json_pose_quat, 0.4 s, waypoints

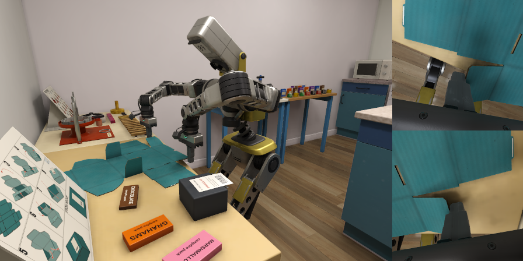R 344 -316 28, 0 3 -100, 8 -100 -3, 0. L 311 55 28, 0 -2 -100, 9 -100 2, 0. Base. Camera 783 815 432, -53 -80 -29, -83 56 -2
{"right": {"position": [0.344, -0.316, 0.028], "rotation": [0.013, -0.999, -0.041, -0.002], "gripper": 0.000}, "left": {"position": [0.311, 0.055, 0.028], "rotation": [0.010, 0.999, 0.043, 0.002], "gripper": 0.000}, "base": [0.000, 0.000, 0.000]}

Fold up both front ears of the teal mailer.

{"right": {"position": [0.340, -0.274, 0.066], "rotation": [0.157, -0.987, -0.040, 0.006]}, "left": {"position": [0.315, 0.013, 0.065], "rotation": [0.154, 0.987, 0.042, 0.006]}}
